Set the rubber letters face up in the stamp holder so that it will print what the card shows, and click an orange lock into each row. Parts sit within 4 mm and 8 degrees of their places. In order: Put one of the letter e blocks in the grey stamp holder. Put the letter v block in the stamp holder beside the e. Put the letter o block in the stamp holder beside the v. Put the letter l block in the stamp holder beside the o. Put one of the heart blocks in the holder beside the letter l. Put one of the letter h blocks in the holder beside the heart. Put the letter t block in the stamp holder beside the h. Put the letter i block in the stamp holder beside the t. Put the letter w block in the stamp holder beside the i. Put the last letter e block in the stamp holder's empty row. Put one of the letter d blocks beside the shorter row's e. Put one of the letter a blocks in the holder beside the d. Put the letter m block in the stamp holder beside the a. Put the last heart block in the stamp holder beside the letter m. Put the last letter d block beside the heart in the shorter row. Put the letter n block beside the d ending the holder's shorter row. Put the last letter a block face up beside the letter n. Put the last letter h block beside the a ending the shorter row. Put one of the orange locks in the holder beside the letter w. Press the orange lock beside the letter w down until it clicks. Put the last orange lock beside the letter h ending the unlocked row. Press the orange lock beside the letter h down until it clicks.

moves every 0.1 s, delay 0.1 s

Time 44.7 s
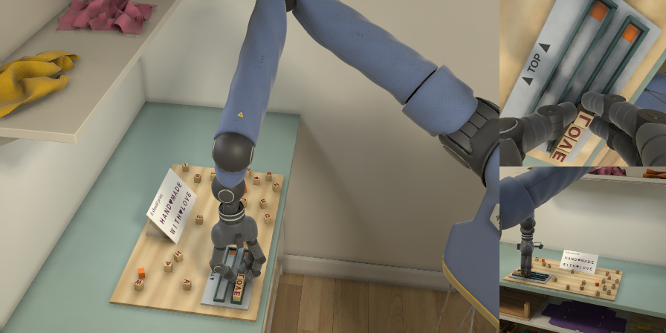C535 R496771525510600499595491531011t500481676i515509676m485519679e521617605

Rt500499500i500505501
hold
R501493499
R501486499t500498500i500502500m500501499e505500507
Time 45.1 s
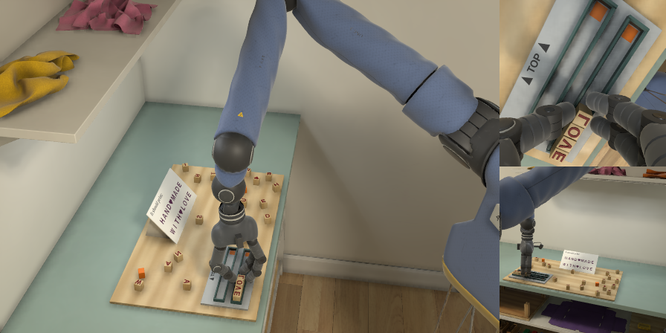C535 R496771525510600499595491531014t500480676i515514677m485520679e521617605

R501479501500501500500t500497500i500505500m500502499e509497511
R501477504500502500500i500506501
R500482514500506500500t500498501
R499492529500512500500i500503501
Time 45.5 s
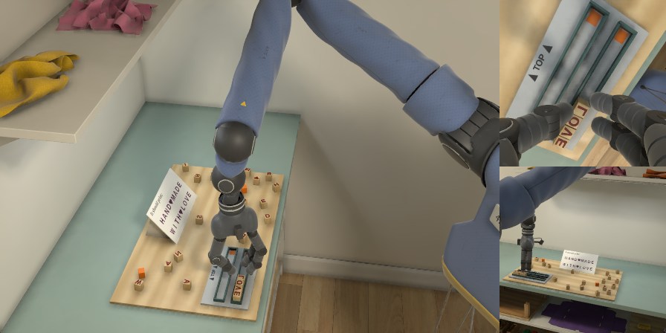C535 R496763526509600498596492528020t500477676i515519677m485522678e527615611

R497498542500517501500
R496499550501521501500
R496498550501521501500
R497498542501518501500i500501500
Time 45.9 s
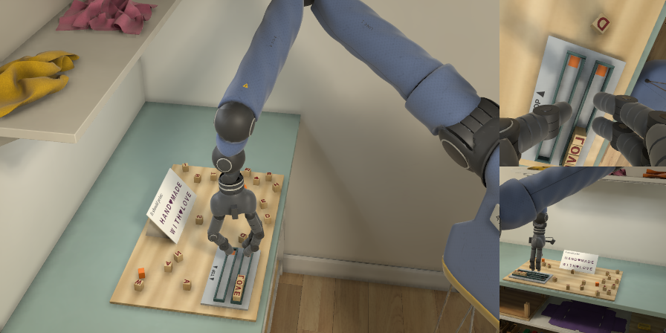C535 R494762545508600495600492502022t500477677i515521678m485522678e540625633

R498498535502516500500
R498498532502514500500
R498498532502514501500
R499499531501513501500e521515519
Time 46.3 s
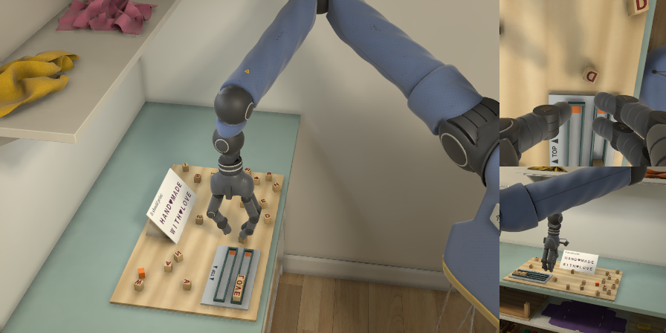C535 R493762560506600494597493479023t500477677i515522678m485522678e551636646

R499499530501513500500e518496510
R499498529502513500500e516482504
R499497529502512500500e515473499
R498498532501513501500e515465494
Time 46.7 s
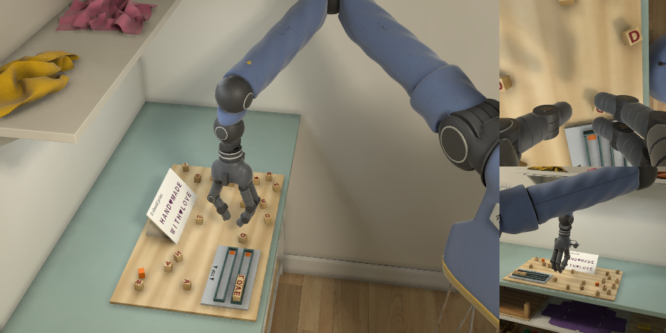C535 R492762573505600494591493460023t500477677i515522678m485522678e559629648

R497498545501519501500e519460493
R496498558501525501500e525473501
R495498566501528501500e527487508
R495498568501529501500e525494509
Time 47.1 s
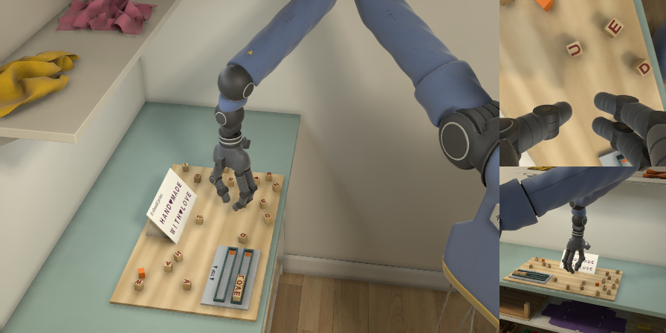C535 R490762595502600494574494433023t500477677i515522678m485522678e570616649

R495498568502529501500e521496508
R496498567502529500500e516500507
R495498567502529500500e513502507
R495499564502527500500e509505506
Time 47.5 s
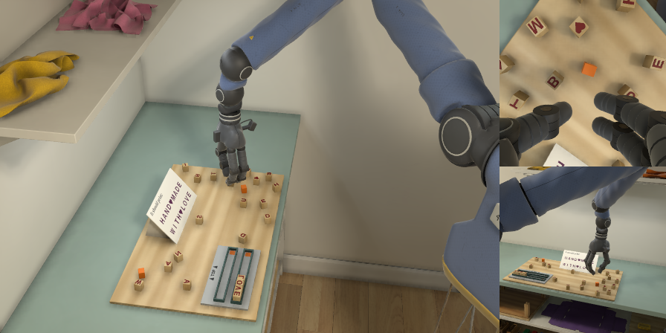C535 R487762625500600495538495408023t500477677i515522678m485522678e579615652

R497503552502522500500
R498508538502517500500
R499510521502510501500
R500510507
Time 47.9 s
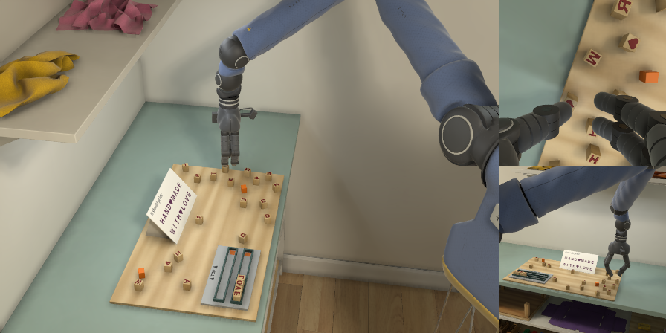C535 R485765646499600497508497400023t500477677i515522678m485522678e580618654

R501505500
hold
R501498499500500500500
hold
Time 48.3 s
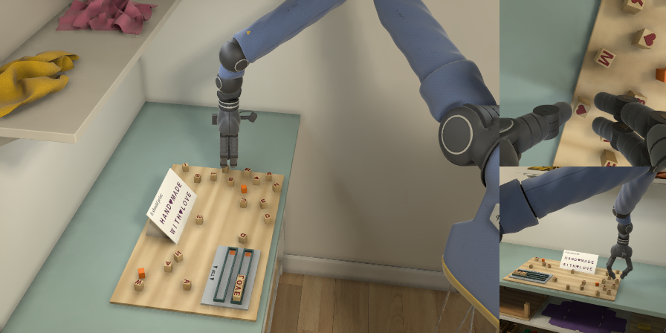C535 R485767647498600498507498400023t500477677i515522678m485522678e580619654

R501499499
R501503499
R500507500500500499500
R500510500
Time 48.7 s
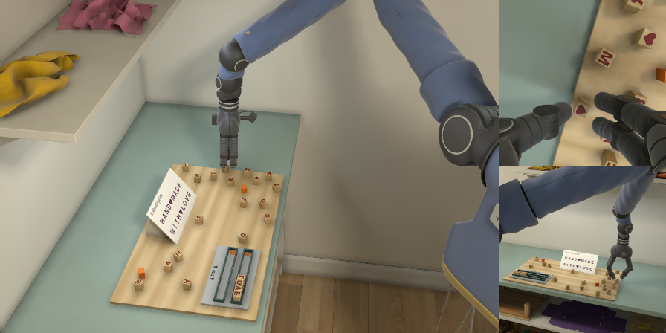C535 R485769647498600497507498400023t500477677i515522678m485522678e579620654

R501511499t500504500i500497500m500497500
R501508499t500505500i500496500m500495500
R501505500t500506500i500496500m500495500
R501502500t500505500i500496500m500495500
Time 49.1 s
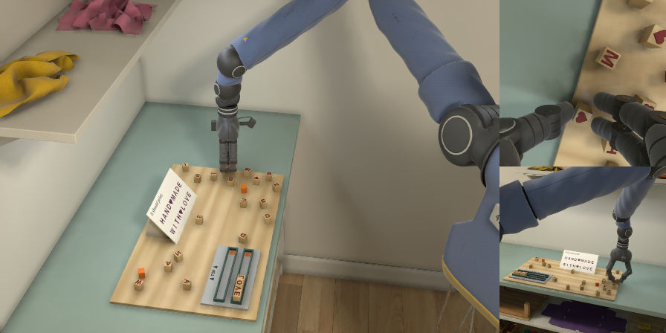C535 R485773647499600497507497400016t500480677i515519678m485519678e577623655

Rt500504500i500496500m500495500
Rt500500499i500496501m500500499
Rt500503498i500500499m500497498
R502498499t500507498i500498499m500495498
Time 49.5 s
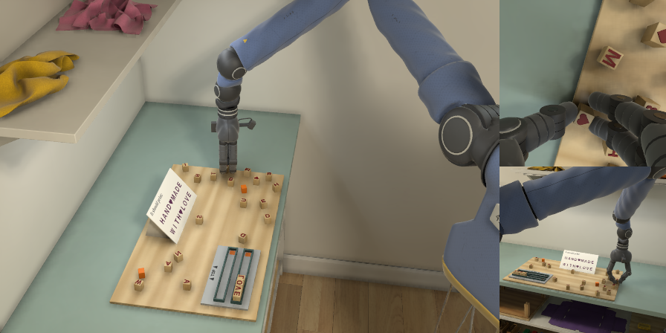C535 R485774647499600497507497400011t500482677i515515678m485517678e577623655

R502492495500499500500t500509497i500497498m500493498
R502484490500496500500m500492497
R504472475500489500500t500507497i500497499m500490497
R506465459499482500500
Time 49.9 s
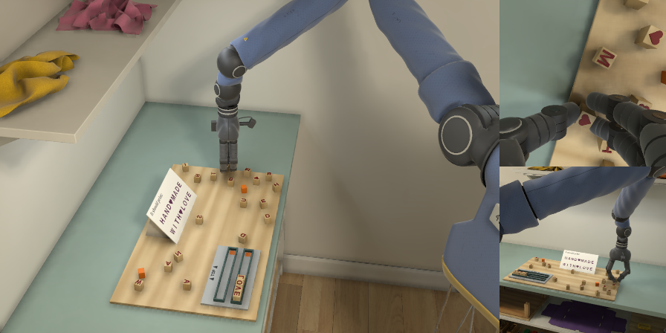C535 R485770644499600497512497401007t500486676i515512676m485518678e578619654

R507472444499476500500
R508487435499472500500
R508497432499470500500
R509499432498469499500e478504493
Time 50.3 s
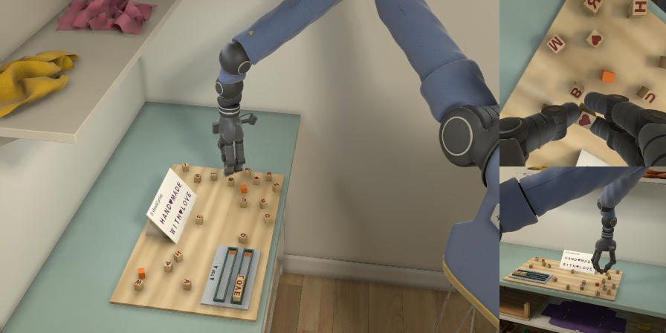C535 R488761619500600497548497412006t500486676i515511676m485518679e576614650

R509499432498470499500e475506492
R508498433498470499500e473509491
R508498438498473499500
R507499445498476500500e474517494
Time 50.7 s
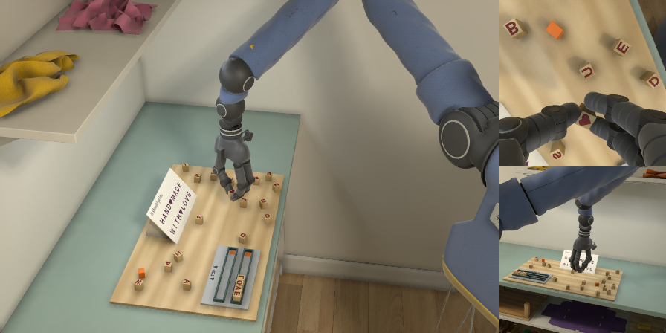C535 R491761590503600496581495442006t500486676i515511676m485518679e564616645

R507499450499478500500e475518495
R506499453499479499500
R506499455499481499500
R506498455499481500500
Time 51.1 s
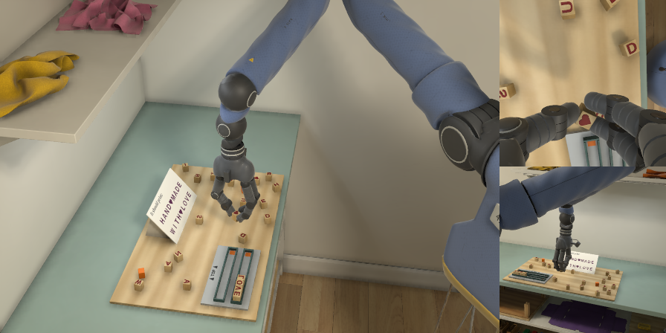C535 R494761569506600496596494472006t500486676i515511676m485518679e552619639

R506497454498480500500
R506498453498480499500
R506499453499480499500t500506498m500489496
R506500452499479500500
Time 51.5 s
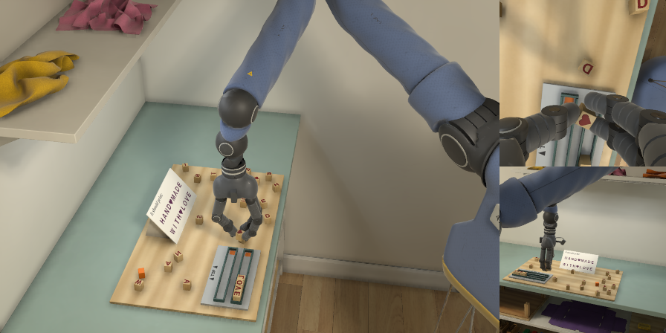C535 R496761549508600498600493501006t500486676i515511676m485518679e538613623

R506502455499481500500
R504510469499488499500
R501517483499494500500
R500516491
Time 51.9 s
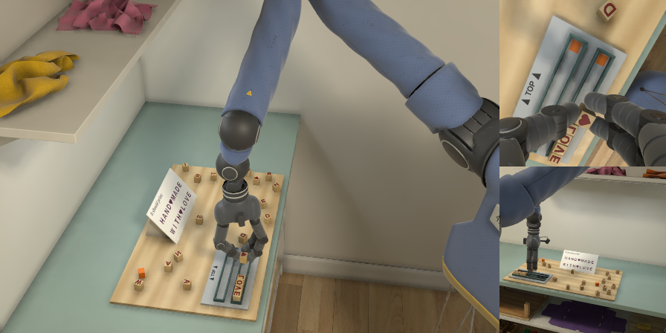C535 R498764532509600500597491525006t500485676i515511676m485518678e527610608

R500510494
R501503497499500500500
hold
hold
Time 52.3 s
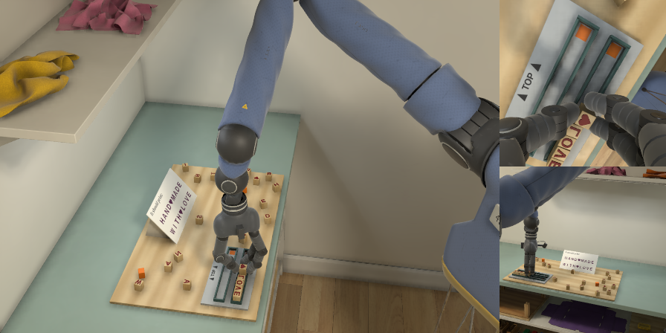C535 R497769530509600499596492526006t500485676i515511676m485518678e525611607

hold
hold
hold
R501499500
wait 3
R501500499500499500500
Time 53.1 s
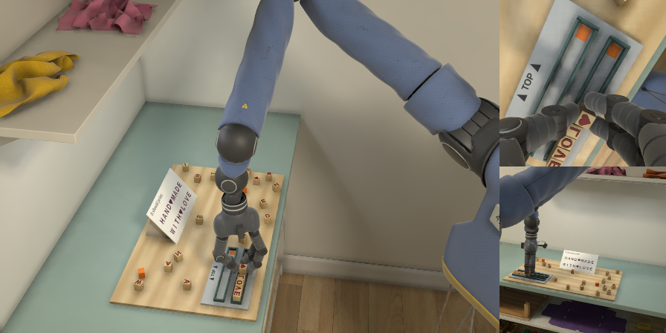C535 R497769530509600499596492526006t500485676i515511676m485518678e526612607

R500501497500498500500
R500502496
R500502496
R500502496
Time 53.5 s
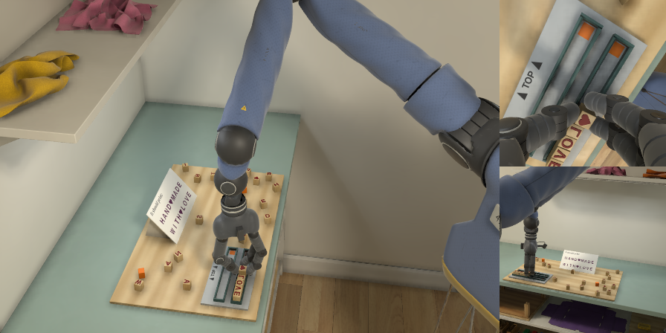C535 R497770530509600499596492528006t500485676i515511676m485518678e524612605

R501501496
R501501497
hold
hold
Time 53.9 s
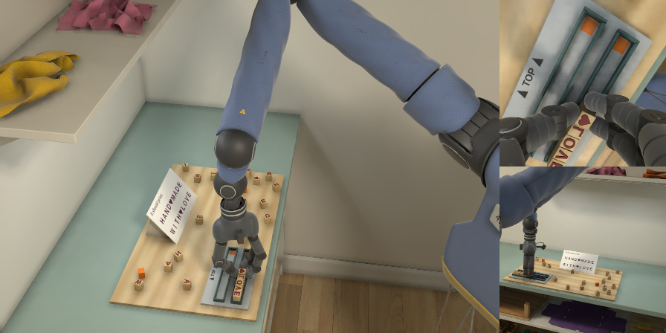C535 R497771528509600499596492528006t500485676i515511676m485518678e523612604

hold
hold
Rt500504499m500491497
Rt500501500m500497499
Rt500499500i500501500m500501500
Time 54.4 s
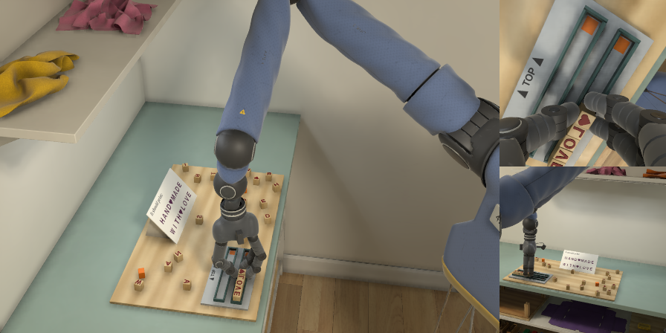C535 R497771528509600499596492528007t500485677i515511676m485518678e523612604

Rt500498500i500503500m500502500
Rt500497499i500504500m500503500
hold
Rt500498500
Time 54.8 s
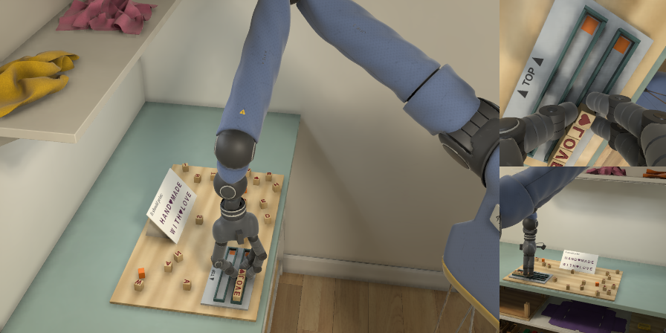C535 R497771528509600499596492528013t500482676i515514676m485521679e523612604

Rm500499500
R501497500
R501490500t500498501
R501483500t500495501i500503501m500502500
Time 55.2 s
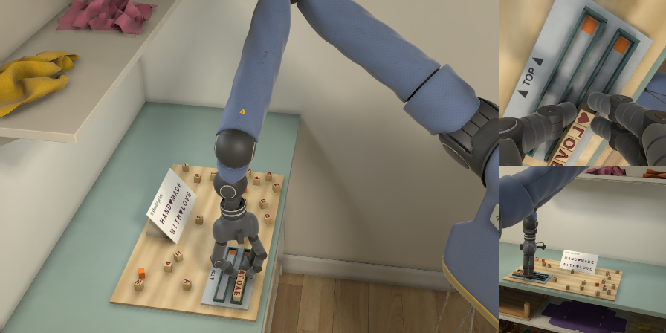C535 R497770528509600499596492528014t500481676i515515676m485520679e524612605

R501478501t500496500i500505501
R500478506i500505502
R495485520501501501500t500499500i500504501
R489494536i500503501
